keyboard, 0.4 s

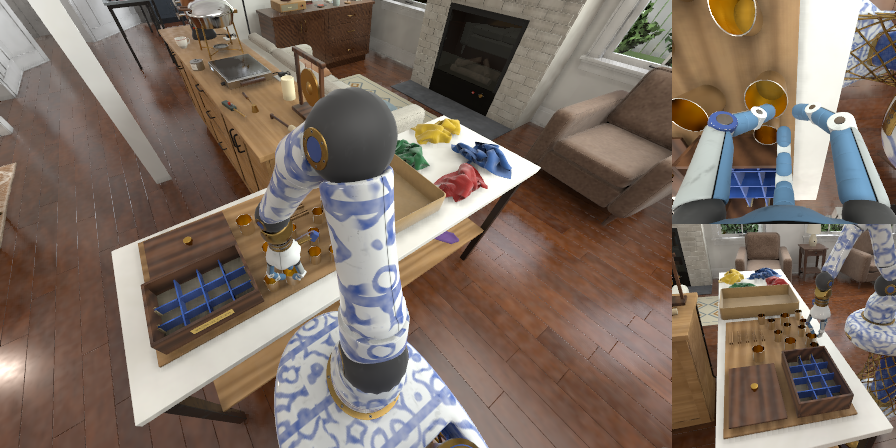R -135 663 367, 0 100 1, 2 1 -100, 24, tips 0 -20 147, 17 10 147, -17 10 146. Base. Camera 756, 0 77 64, 100 0 0

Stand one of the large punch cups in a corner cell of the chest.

> d1 f4 s1 q1
